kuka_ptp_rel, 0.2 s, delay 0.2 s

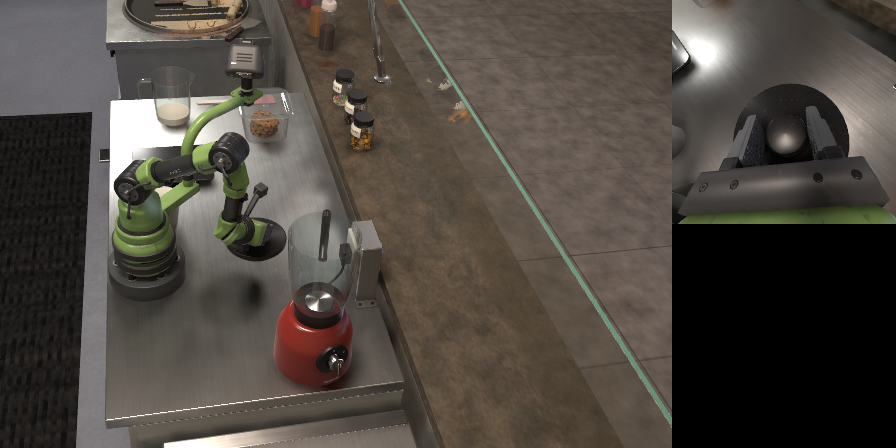R joints -14 51 137 82 63 -28, 175 191 108, -16 78 -60, 98 21 0, 51. Camera 983 -886 1278, -37 67 -65, 84 54 8

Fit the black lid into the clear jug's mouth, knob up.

PTP_REL {A1 0.28, A2 -4.11, A3 2.49, A4 1.00, A5 0.04, A6 2.01}
GRIP(40.9)
